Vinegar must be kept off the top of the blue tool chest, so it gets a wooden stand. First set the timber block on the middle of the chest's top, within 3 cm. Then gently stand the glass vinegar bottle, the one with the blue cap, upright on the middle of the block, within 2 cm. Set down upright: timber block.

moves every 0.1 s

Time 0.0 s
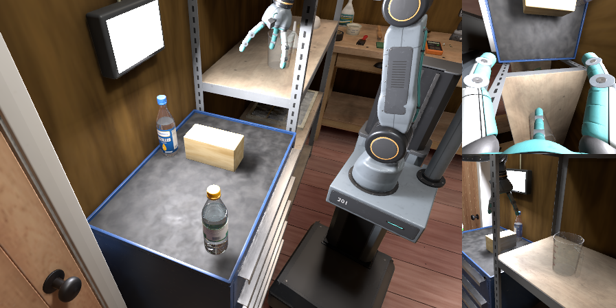C539 R529595502475597503440482578142t500418647i571541647m429541647e608546455

R500500499t500501500i499500500m501500500
R497505494501499501500t500511500i491495500m509495500
R493513486503496502500t500508503i490494504m510494504
R488524476506493503500t500503500i497498500m503498500
R485534466508491504500t500501499i499499499m501499499
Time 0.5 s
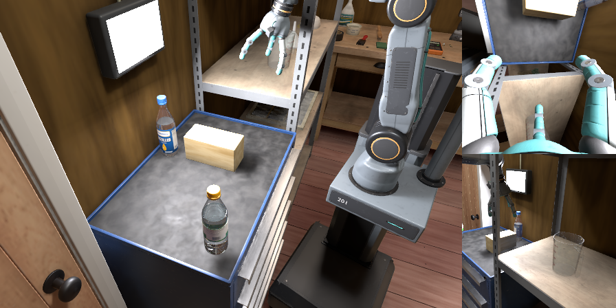C539 R526601497473596505437478574131t500426648i563536649m437536649e609546453

R481541460509490504500t500500498i501501498m499501498
R480543458509489505500t500502499i499500499m501500499
R479545459509488505500t500502500i498499500m502499500
R479545460509488506500t500514502i483490502m517490502
R479545459509488506500t500501500i501500500m499500500
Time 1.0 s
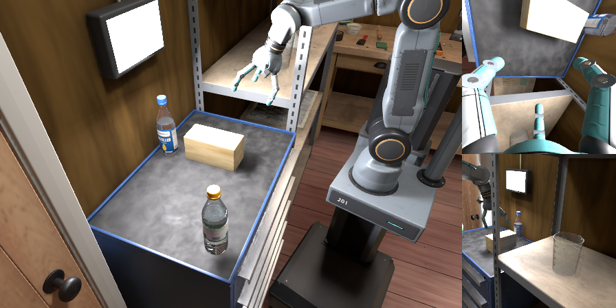C539 R517620480465593514428464559113t500434648i555532648m445532648e612545448

R479544457509488506500t500508501i490494501m510494501
R480543455510488505500t500495499i507504498m493504498
R481543454510488505500t500496499
R481543458509489505500
R481543465507490505500
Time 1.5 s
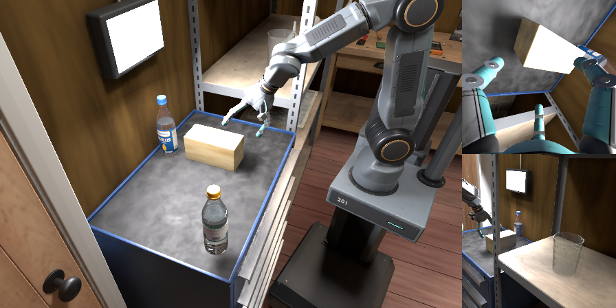C539 R509637463456588520423452541123t500430647i560535647m440535647e606546446

R483539476505493504500
R486532486502495502500
R491522494
hold
hold
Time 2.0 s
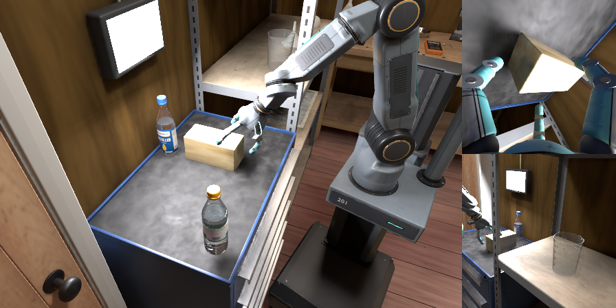C539 R503650457452585520421448534125t500429647i561535647m439535647e596548444

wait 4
R500499501
hold
hold
R500499500
hold
hold
R496508500
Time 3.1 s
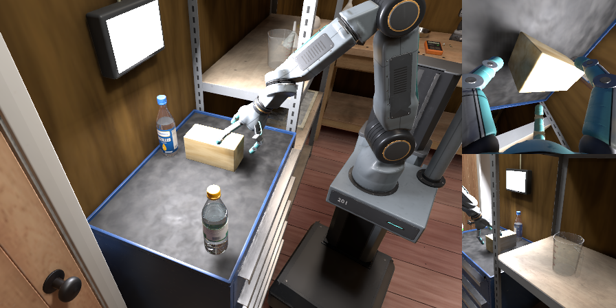C539 R503650457452585520421448534125t500429647i561535647m439535647e596548444

R492518501501500500500
R490524502
R490524503t500507500i495497500m505497500
R492519503t500513500i490494500m510494500
R494514503i490494500m510494500
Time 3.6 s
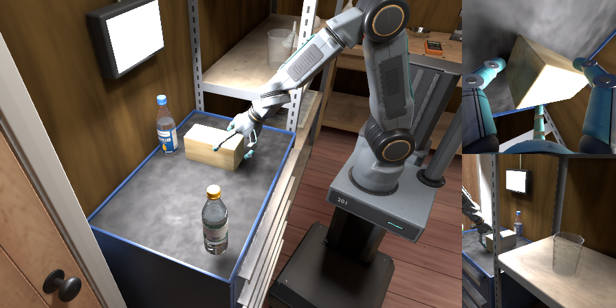C539 R500658458452585521421448533114t500435647i557533647m443533647e587551445

R497508501t500504500i492496501m508496501
Rt500496500i497498500m503498500
Rt500496500i495497500m506497500
Rt500507501i483490499m517490499
R500500500t500518500i473484496m528484496
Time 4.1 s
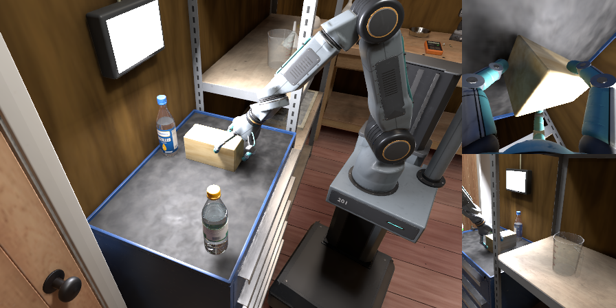C539 R499660459452585521422448533102t500439647i550528647m449529647e585552445

Rt500525498i464480492m536480492
Rt500519498i464482492m536482492
Rm536483492
Ri464483492
hold
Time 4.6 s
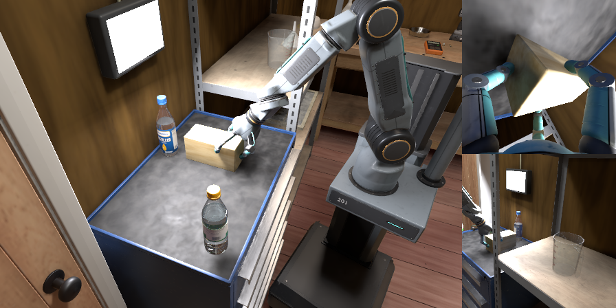C539 R498660459452585521422448533093t500448647i549525647m450526646e585552445

hold
R499491497m537483493
R498484492500498500500
R495486482500494501500m537484492
R492492473500491501500i464487492m537487492
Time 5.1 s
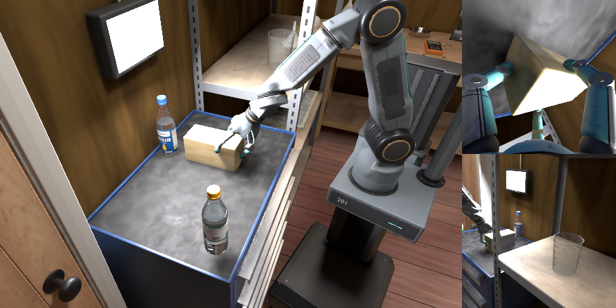C539 R498657456452586519420448532093t500446647i549523647m451523647e587551444

R491493468500489501500
R490492467500488501500i463488492
R492496472500489502500
R494505478500491502500
R496510486500494502500
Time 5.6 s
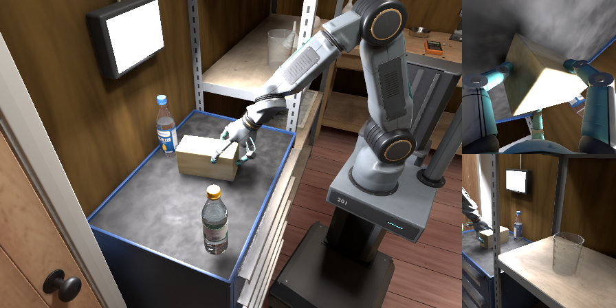C539 R494657444450586512416449519093t500446647i549523647m450524647e585552441

R498510493
hold
hold
hold
hold
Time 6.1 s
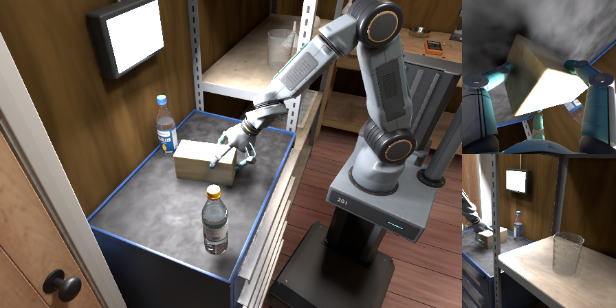C539 R493660441449585510416448516092t500448647i549525647m451525647e583553441

Ri462486492m538485492
hold
R501497500500500500500
Rt500515499i461486491
hold
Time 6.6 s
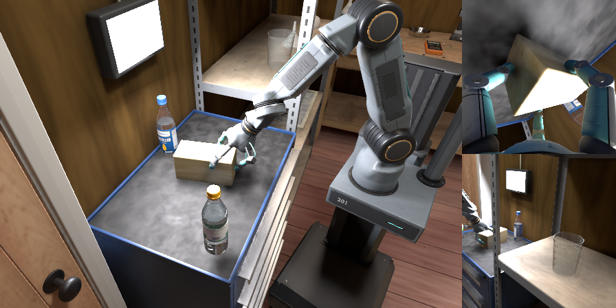C539 R493660441449585510416448516092t500448647i549525647m451526647e583553441

hold
R501497500500500500500i461487491m538486492
hold
hold
Ri460487491
Rm538486491
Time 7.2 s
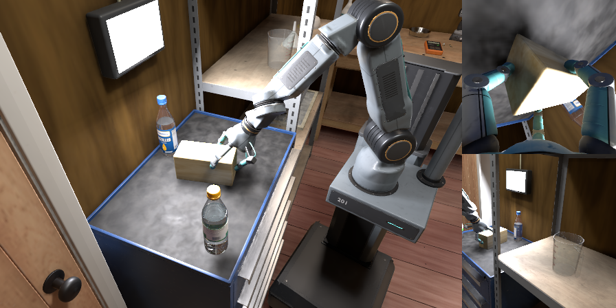C539 R493660441450586510416449516092t500448647i549525647m451525647e583553441

R501497500500500500500
hold
Rm539486491
Ri460488490
R500500500t500508500i476490497m524490497
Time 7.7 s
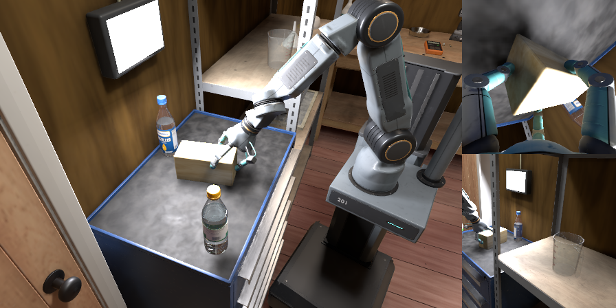C539 R493659441450586510415449516092t500448647i549525647m451525647e583553441

Rt500502500i496499500m504499500
Rt500498500i501501500m499501500
Rt500497500i503502500m497502500
Rt500490500i506504500m494504500
R500499500t500485499i511509500m490509500
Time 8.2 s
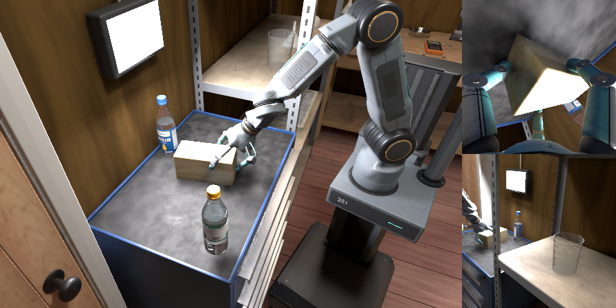C539 R493660441450586510416449516105t500441648i554528647m445528647e583553441

Rt500489499i507507500m493507500
Ri503504499m497504499
hold
Rm501500500
Ri500501500
hold
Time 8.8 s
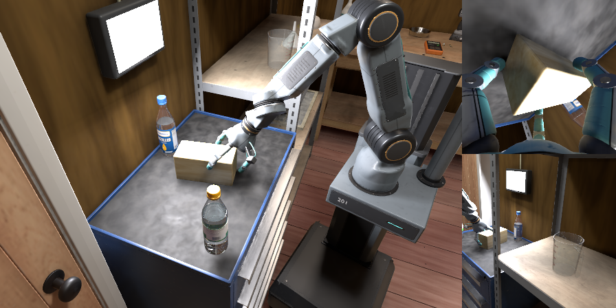C539 R493659441450586510416449516120t500432647i559534647m441534647e583553441

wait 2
R504491501500500501500
R509480501
R512463500500501501500
R512452500500501501500
R502449504500502501500
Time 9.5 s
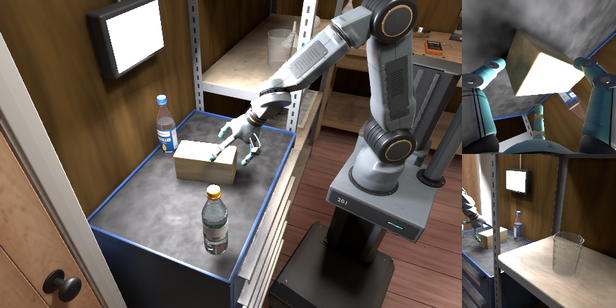C539 R496649441448585510417447517120t500432647i559534647m441534647e592549441

R490455510500502501500t500506500i495497500m505498500
R474466520501503501500t500505501i497498501m503499501
R461476529501504501500t500511501i485491501m515492501
R453484535501505501500t500507500i496498500m503498500
R449489537500505501500i498499499m502499499
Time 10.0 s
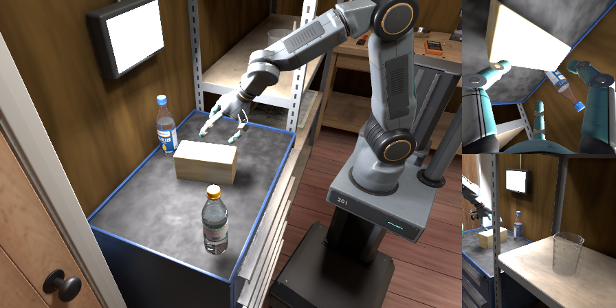C539 R486635450448584513418446520098t500442647i549528648m451529648e590550444

R448491536500505502500t500497499i500500499m500500499
R448492535500505502500t500498499
R451492533501505502500t500499500m501499500
R455493530501505502500t500511500i485492499m514492499
R464494524501504502500t500501500i499499500m501499500
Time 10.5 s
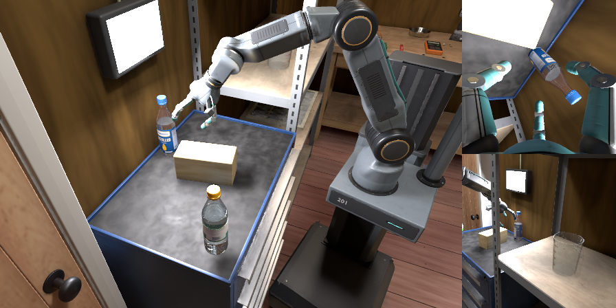C539 R464632465448584517421445526094t500443647i547527646m452527647e572558448

R474495518t500499500i502501500m498501500
R485496510t500496500
Rm497502500
hold
hold
hold
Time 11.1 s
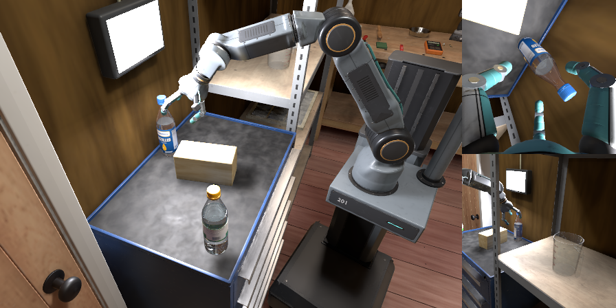C539 R457630470447583519422444528097t500443647i549528646m451528647e566562450

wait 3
R501499499
hold
hold
R496513500
R491527502
R483542504499500499500
R478548506
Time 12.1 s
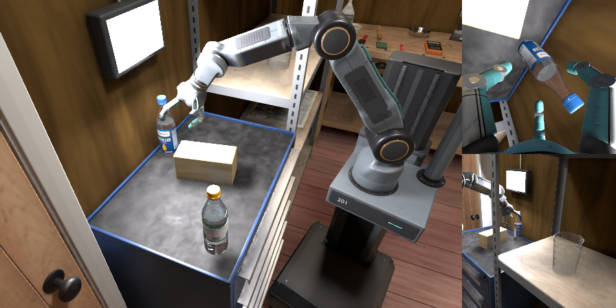C539 R454638471447583519422444528097t500443647i549528646m451528647e563565451

R478543507
R480533506t500507500i495497500m505497500
R484521505t500513500i489494500m510494500
R488513504m510494500
R493507502t500510500i491495500m510494500
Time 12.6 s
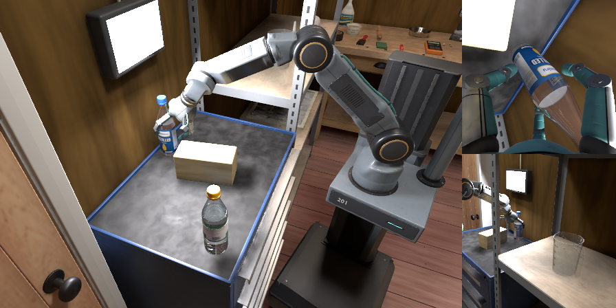C539 R446652473448584518421445528078t500454647i541523647m459524647e552575453

Rt500506499i491495499m509495499
Rt500503500i497498500m504498500
Rt500506499i492495499m509495498
Rt500514497i483490495m518489495
Rt500523493i471484489m529483488
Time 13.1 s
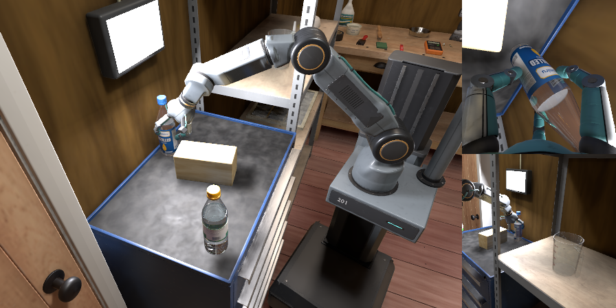C539 R445653474448583518421445528063t500461646i534519646m465520646e552575453

Rt500524492i468483486m533482486
hold
Rm532483486
hold
hold
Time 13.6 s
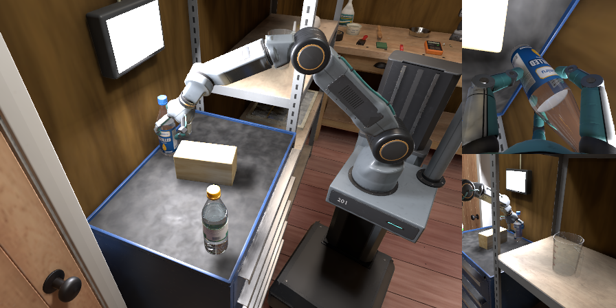C539 R445653473448583518421445528060t500463646i533518646m465519646e552575453

R502486500
R504472500
R512454499
R522444498i469488486m533485485
R537443496500499500500
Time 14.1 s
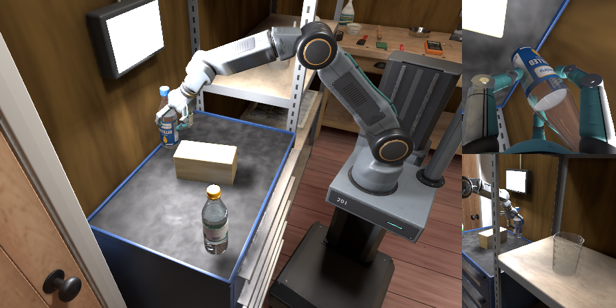C539 R448642473448584518421445528059t500463646i533516646m465518646e557570453

R548450495500498499500
R551460493500498498500
R546468490500497498500
R535472480500496497500
R525474468499495497500i468489486
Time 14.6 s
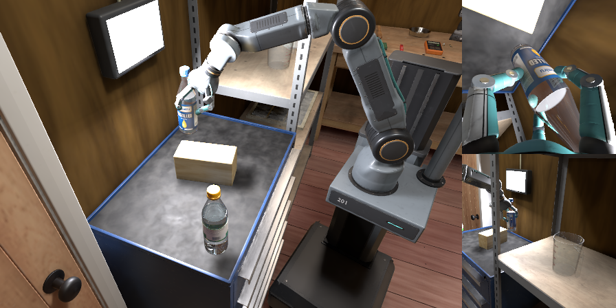C539 R467625470449585516419447525059t500463646i533516646m465518646e575557450

R524478454499496497500
R527485446499496498500
R530494446500497498500
R528502452
R521510466500498499500
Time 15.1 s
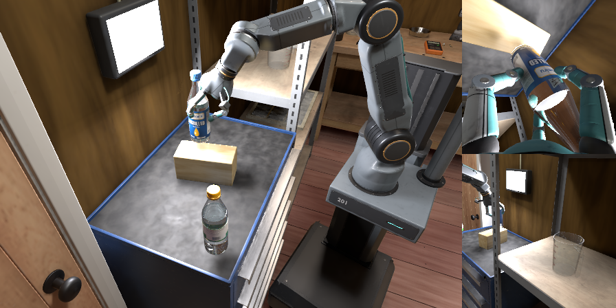C539 R478621449451586513416450521059t500464646i533517646m465518646e585552443

R514514479499499499500
R508511490i467489486m534486485
hold
hold
hold
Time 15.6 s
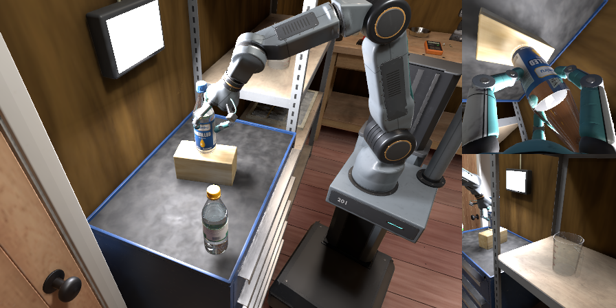C539 R481625443452587512416451521059t500464646i533517646m465519646e587551442

hold
R501498500
R501499500
R501501500t500520493i467490486m535485485
R501502500
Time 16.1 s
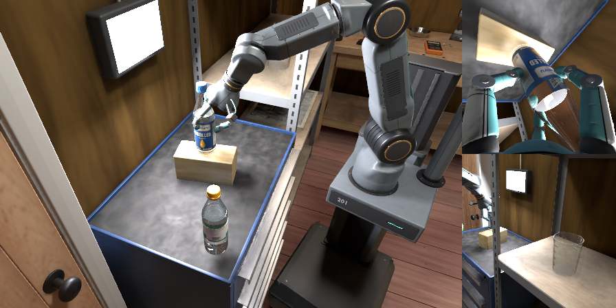C539 R481626443452587512416451521059t500464646i533517646m465519646e587551442

R501502500
R501503500
R501503500
R501504500
R501504500i466490485m534486485
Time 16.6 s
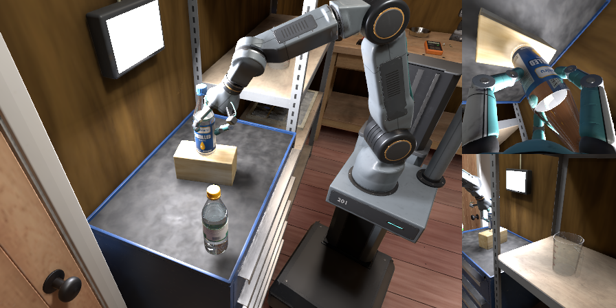C539 R481628443452587512416450521059t500464645i533518646m465519646e586551442

R501498500
hold
hold
Rt500518494m535487486
hold
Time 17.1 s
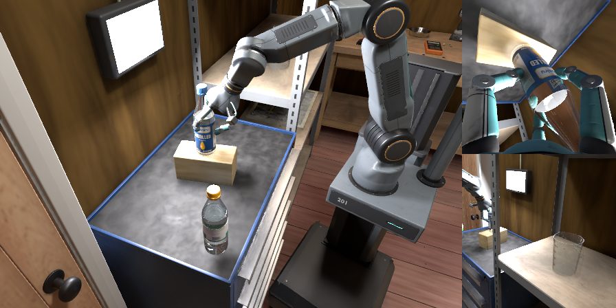C539 R481628443452587512416451521059t500465645i532519646m465519646e587551442

hold
Rt500516495i471487488m531486488
R500500499t500507498i486495496m515494496
R501501499t500499500i500501500m500501500
R502500499t500498500i502502500m498502500
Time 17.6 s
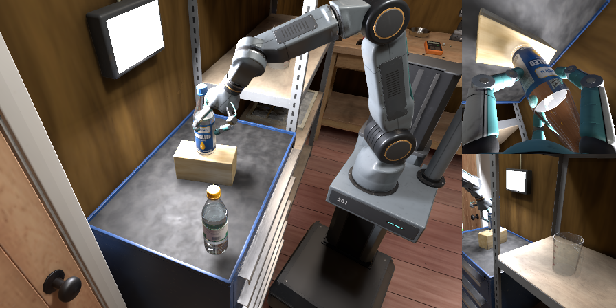C539 R481628443452587512416450521061t500463646i533519646m463519646e587551442

R505499499t500496500i503503500m497502500
R509496498t500486500i512507500m490506500
R517490496t500482501i518510500m484510500
R525483494i513507500m489508500
R534474492m496503500
